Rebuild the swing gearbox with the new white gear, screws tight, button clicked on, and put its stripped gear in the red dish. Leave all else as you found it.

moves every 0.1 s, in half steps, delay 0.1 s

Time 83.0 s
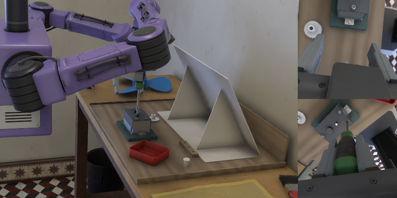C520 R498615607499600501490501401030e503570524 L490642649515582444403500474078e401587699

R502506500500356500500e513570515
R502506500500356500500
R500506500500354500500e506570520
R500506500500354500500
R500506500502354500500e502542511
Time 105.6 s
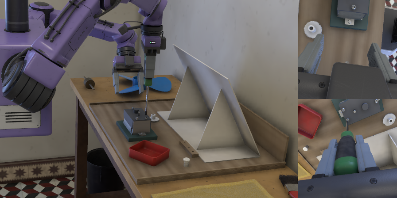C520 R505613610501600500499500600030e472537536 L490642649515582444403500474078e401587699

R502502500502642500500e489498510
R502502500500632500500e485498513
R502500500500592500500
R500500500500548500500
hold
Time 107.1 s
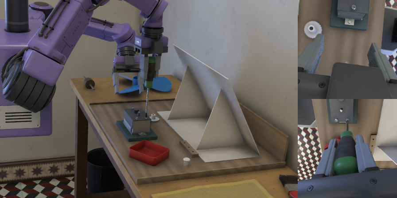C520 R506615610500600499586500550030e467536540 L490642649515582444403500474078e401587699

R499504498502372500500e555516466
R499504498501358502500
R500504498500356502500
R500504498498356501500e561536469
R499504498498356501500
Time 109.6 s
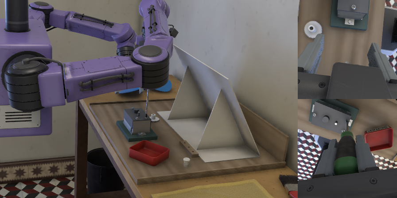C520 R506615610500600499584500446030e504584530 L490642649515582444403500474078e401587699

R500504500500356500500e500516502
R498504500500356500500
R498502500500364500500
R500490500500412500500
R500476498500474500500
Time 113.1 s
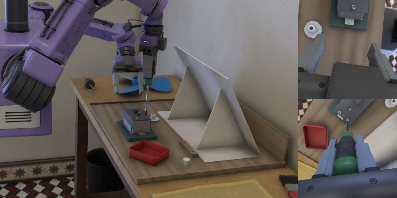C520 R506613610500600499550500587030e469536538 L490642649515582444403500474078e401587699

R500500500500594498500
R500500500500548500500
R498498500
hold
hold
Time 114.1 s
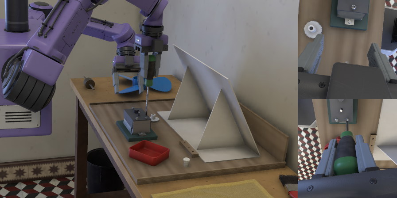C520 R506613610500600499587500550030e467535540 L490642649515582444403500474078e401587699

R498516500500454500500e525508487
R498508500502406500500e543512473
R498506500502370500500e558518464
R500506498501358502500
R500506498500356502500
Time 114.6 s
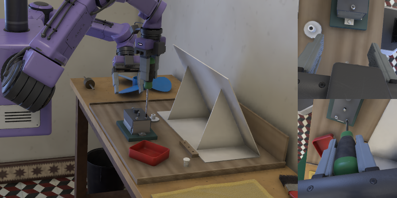C520 R506615610502600500549499587030e475537535 L490642649515582444403500474078e401587699

R500506498500356502500e561536467
R499506498500356502500
R500506498500356502500e560546471
R501506496500354502500
R500506498500354502500e554552478
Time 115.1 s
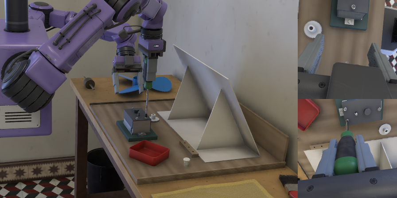C520 R506615610501600501456500590030e484543530 L490642649515582444403500474078e401587699

R500506498498354500500
R500506498498356500500e548558487
R502506499498356500500
R503506497500356502500e541562491
R505506497500356502500
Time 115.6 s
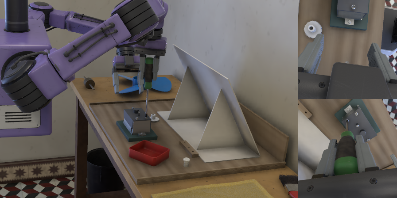C520 R506615610501600501400501491030e496556526 L490642649515582444403500474078e401587699

R502506499500356500500e533564497
R502506499500356500500
R502506499500356498500e528564504
R504506499500356500500
R502506500500354500500e520564511
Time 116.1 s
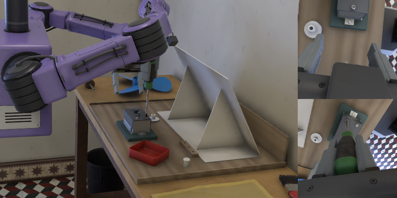C520 R506615610499600501451500413030e501566526 L490642649515582444403500474078e401587699

R502506500500354500500
R502506500500356498500e514564511
R502506500500356498500
R502506500500356498500e508570518
R502506500500356500500
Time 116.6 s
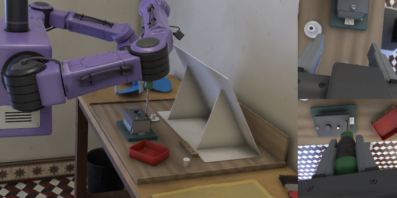C520 R506615610500600500554500416030e504578528 L490642649515582444403500474078e401587699

R502506500502356500500e503552513
R500506500502356500500e501530504
R500506500502354500500
R498506501500354500500
R500504502500364500500
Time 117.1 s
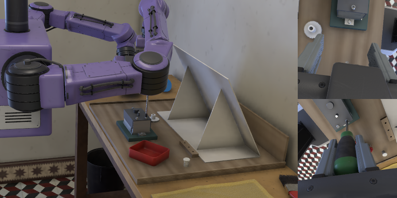C520 R506615610500600500600500508030e504587531 L490642649515582444403500474078e401587699

R500490500500412500500
R500478500502474500500
R500476498502550500500e501468496
R500484498502602500500e501454486
R500494500500634500500e500448482
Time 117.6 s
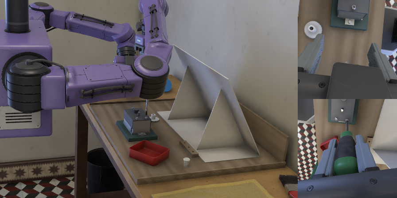C520 R506613610500600500583500555030e504589533 L490642649515582444403500474078e401587699

R502500500500642500500
R502498500500644502500e495442485
R500500498502646500500
R500498498502646500500
R501498496500646500500e487440485
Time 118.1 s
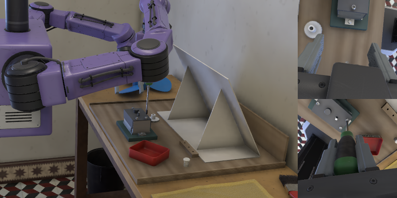C520 R506612610499600500589500455030e504577529 L490642649515582444403500474078e401587699

R500498498500644500500
R500498498500644500500e481446494
R500498498500644500500
R499498498500646502500e476446497
R499498498500646502500
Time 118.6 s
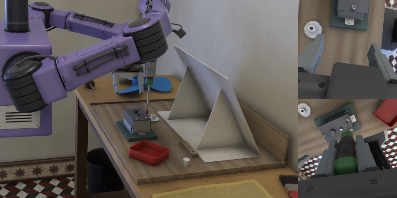C520 R506612610500600500500500400030e500564526 L490642649515582444403500474078e401587699

R498500500500646500500e469446501
R498500500500644500500
R498500500500644500500e463448508
R499500498500644500500
R498502500500644500500e458452515
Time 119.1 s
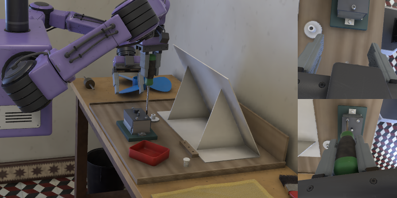C520 R506612610500600501407500465030e491549527 L490642649515582444403500474078e401587699

R498502500500644500500
R498502500500646502500
R500500500500646500500e448460523
R500502502500638500500
R500500502500596500500
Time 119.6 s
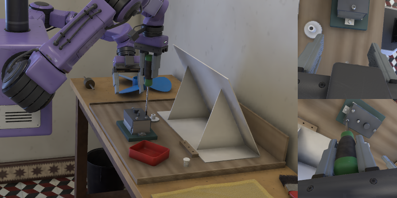C520 R506613610500600500426500567030e480540531 L490642649515582444403500474078e401587699

hold
hold
hold
R500500498500500500500
hold
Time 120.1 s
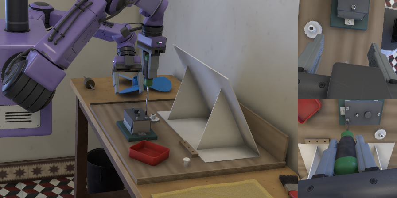C520 R506613610500600500450500587030e478539533 L490642649515582444403500474078e401587699

R498500500
R498502500500500498500
R498508500
R500516500
R500518500500476500500
R500512500500432500500
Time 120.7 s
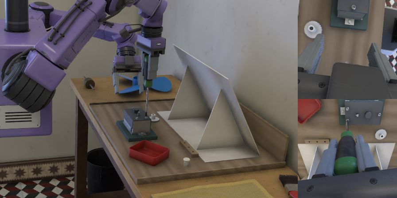C520 R505614610501600501451500587030e477539533 L490642649515582444403500474078e401587699

R500506498498392501500e548532478
R500506498498370501500
R503506497498364501500
R503506497500362502500e552548477
R503506497500362502500
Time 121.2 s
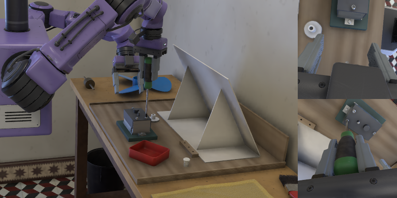C520 R505615610501600501406501533030e486544529 L490642649515582444403500474078e401587699

R502506499500362500500e547556484
R502506499498362500500
R502506499498362500500e539556491
R502506499500362500500
R502506499500364500500e536558496
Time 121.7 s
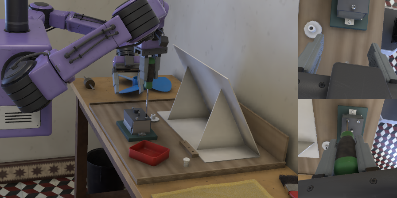C520 R506615610500600501423501436030e495555526 L490642649515582444403500474078e401587699

R502506499500364500500
R502506500500362500500e526560502
R502506500500362500500
R502506500500362500500e522562503
R502506500500362500500
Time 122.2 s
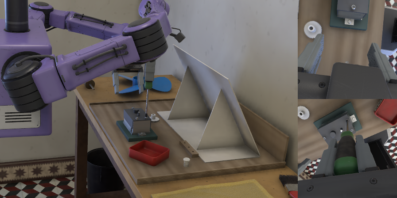C520 R506615610500600500516500401030e501566526 L490642649515582444403500474078e401587699

R502506500500362500500e518566510
R502498500500392500500
R501484502502444500500
R500470498502492500500
R502458490500514500500
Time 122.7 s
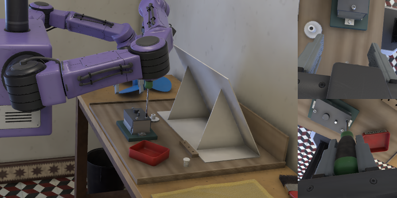C520 R506615610500600500585500448030e504576528 L490642649515582444403500474078e401587699

R506464466500530500500 L500498492508498502460
R517478434500550500500 L503500480519496505460
R529492400500576500500e507472399 L507500463537494511460
R536498373500596500500e500470375 L511500443554492517481
R539500359500608502500e490470364 L514498429559492518500
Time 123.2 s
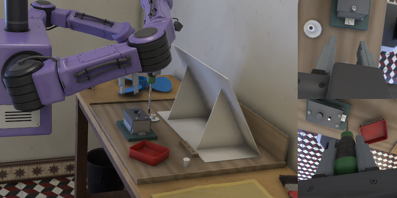C520 R508609601500600501568500427030e504569518 L490642647513587452404500472027e404585699

R538498353500614502500e477468361 L516500424554492515500
R538498353500614502500e466474365 L516502430539494509500
R538498355498614501500e458480371 L515504442521496505500
R537498357498614501500e450486380 L511502460
R537500357498616501500e444492386
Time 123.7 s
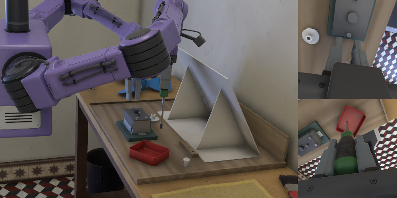C520 R517609570500600501491501400030e499564488 L494642632505599487406500467019e427569690

R536500361500612500500e442500396
R535498366500604500500e443506409 L500500500
R531498386500588500500e451510427
R525500411498568501500e464510451
R517500444498546501500
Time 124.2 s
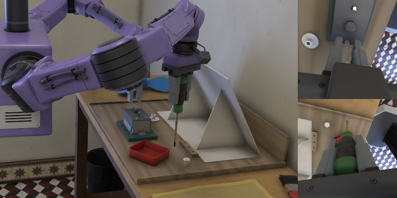C520 R526608541500600502422502437030e488564466 L495643629505599487406500467019e430568689

R508500473
hold
hold
hold
hold
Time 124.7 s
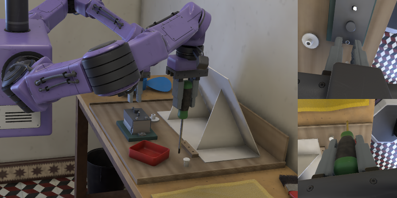C520 R528609534500600501411500454030e485565462 L495643629505599487406500467019e430568689

L499514498
L499526496
L499536496
L499534496502502500500
L499524496
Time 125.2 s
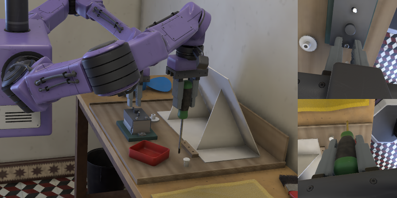C520 R528609534500600501411500454030e485565462 L495647629505599487406500467019e431569689

L499510498500502500497
L500502500500500500496
L500498500500500500497
R500498500 L500500500
L500500500500500500497
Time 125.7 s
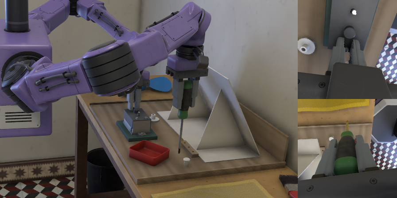C520 R528609534500600501411500454030e485565462 L495649628504599487405500468013e433569688

L500500500
L500500500500500500497
hold
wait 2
L500496500
L500474500
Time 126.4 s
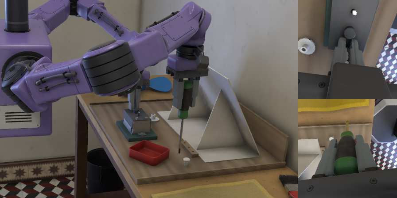C520 R528608534500600501411500454030e485565462 L495649628504599487405500468008e433569688

L500450500
L505438495500494500500
L515446487500482500500
L540472470501458502500e537470465
L566498454503434505500e569466440
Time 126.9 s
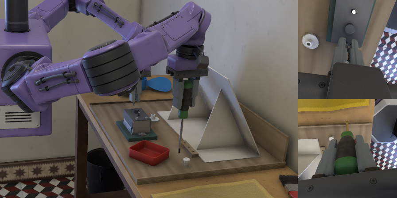C520 R528608534500600501411500454030e485565462 L496640628505599487407500464008e431565687

L589520436505410505500e595464411
L601528429505398503500e601464390
L606530422504390499500e598474377
L608528422503388497500
L606530422501388494500
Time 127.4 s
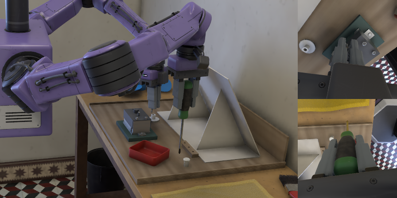C520 R528609534500600501411500454030e485565462 L514643615507600495446500416008e450558668

L605530426499392494500
L596530432500402492500e558524376
L581530443498418491500
L552538463499446494500
L527542482499470496500
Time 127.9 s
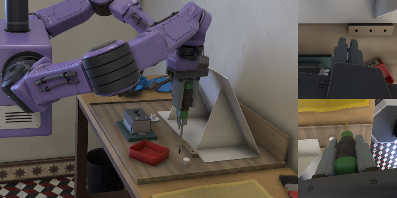C520 R528609534500600501411500454030e485565462 L537650599512599504525501403008e467562637

L510532494
hold
L500504500
hold
hold
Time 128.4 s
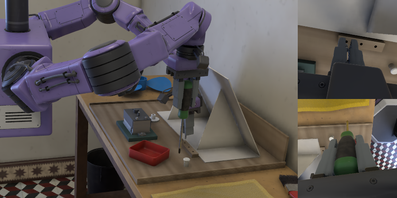C520 R528608534500600501411500454030e485565462 L540655597513599505533500406008e468564635

L500508500502500500500
L500516500503500503500
L500522500
L500522500
L502518500
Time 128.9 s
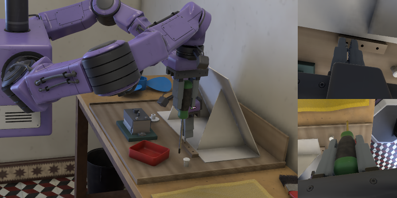C520 R528609534500600501411500454030e485565462 L540658597511599506533502406008e469566634

L500518502
L500512502
hold
hold
hold
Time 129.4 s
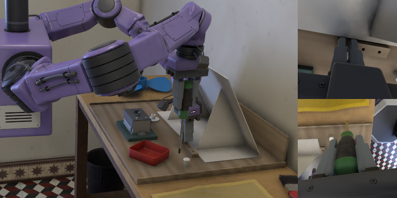C520 R528609534500600501411500454030e485565462 L540661597511599506533502406008e470567633

L500504500
L500508500
hold
L500504500500500502510
hold
R500500500
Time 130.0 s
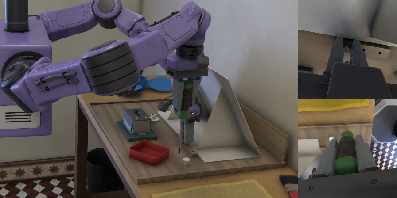C520 R528608534500600501411500454030e485565462 L540662597511599506533502406018e470568633

hold
L500494500
L498472500
L500446500e489476512
L498426501500502500500
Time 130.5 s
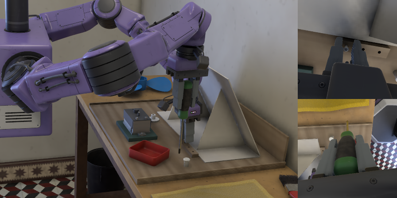C520 R528609534500600501411500454030e485565462 L540659597511599506533502406018e470568633

L493420503500506500500
L478430505500522502500
L461444507499540504500
L435466516499570506500e469470573
L415478521499594506500e463480596
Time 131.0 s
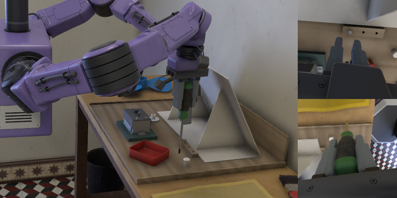C520 R528609534500600501411500454030e485565462 L536645598511599504518502402018e466559638

L400486526497610505500e458492611
L395488527497616503500e454502610
L393490527496616501500e448512609
L396490525496616499500e447522605
L400490522494610499500e447528596
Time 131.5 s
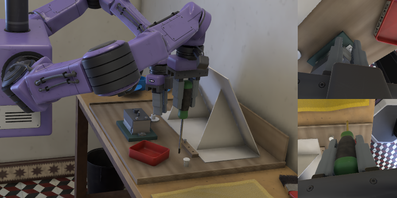C520 R528609534500600501411500454030e485565462 L512641604508599493434500425018e453558665

L409492522495600497500e450532583
L433506515497572497500
L458520511498544500500
L483520502
L494512501500508502500
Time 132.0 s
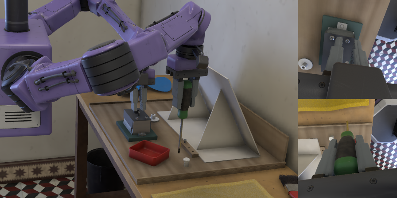C520 R528608534500600501411500454030e485565462 L499642607505599487406500466018e446562676

L498504500500502500500
hold
hold
L500512498
L503526497
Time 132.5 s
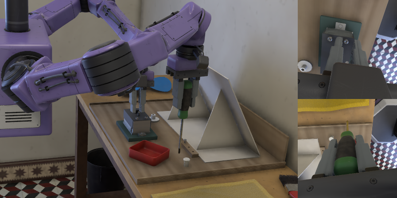C520 R528608534500600501411500454030e485565462 L498643607505599487405500468018e446563677

L503536497
L503534497
L500522498
L500510498500498500497
L500500500500498500496
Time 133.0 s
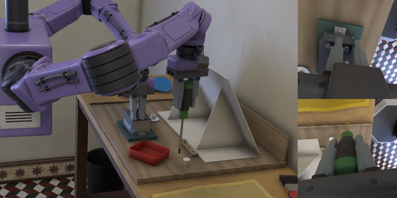C520 R528609534500600501411500454030e485565462 L499649606504599487405500468017e448565676

hold
L500500500500500500497
hold
L500500500500500500497
hold
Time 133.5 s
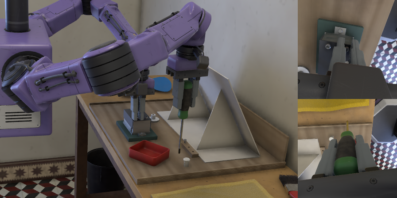C520 R528609534500600501411500454030e485565462 L499649606504599487406500467008e449565675

hold
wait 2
L498496500
L500476500e493496504
L500452500e487488505
L507440497500494500500
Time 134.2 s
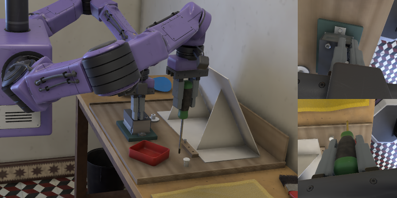C520 R528609534500600501411500454030e485565462 L499648606504599487406500467008e448565675

L513446495500484500500
L540470485501458502500
L566498474503432505500
L588518465505410505500e560478411
L599528461505398503500e562484399
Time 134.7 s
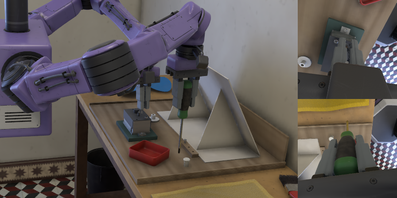C520 R528608534500600501411501454030e485565462 L504639604506599489415499448008e449559671

L604528460504392501500e560492393
L604530460503390497500e555500386
L604528460501390494500e549510384
L601530462501392494500e545524385
L594530464500402492500e539534394
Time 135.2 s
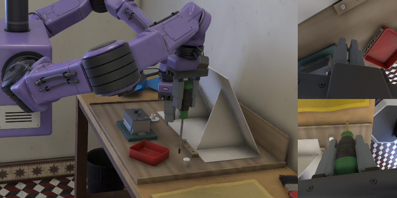C520 R528609534500600501411500454030e485565462 L527645596509600498477501403008e463558647

L579534469500418492500
L554538480500444492500
L529542490499470496500
L509534498
hold
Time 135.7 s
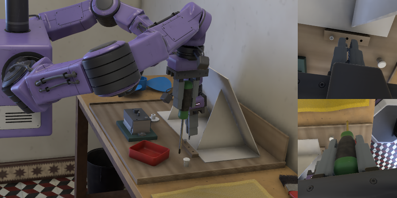C520 R528609534500600501411500454030e485565462 L542653590512599505532501405008e470566629

hold
hold
hold
L500508500
L500516500500500502500
